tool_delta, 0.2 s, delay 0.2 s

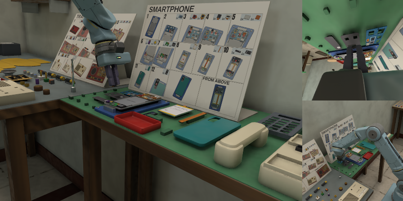R -111 170 780, 25 94 -24, 69 0 72, 9. Camera 222, 1 28 96, 100 -4 0

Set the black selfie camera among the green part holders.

R563474490500500500498
